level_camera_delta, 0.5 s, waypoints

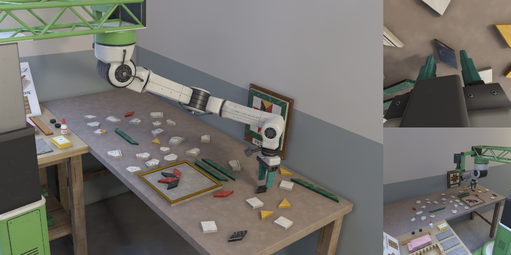R 337 851 1469, 0 100 0, 37 0 -93, 47. Base. Camera 897, 2 40 92, 100 -5 0

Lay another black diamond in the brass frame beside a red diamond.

R500527505500498500500 B500500500
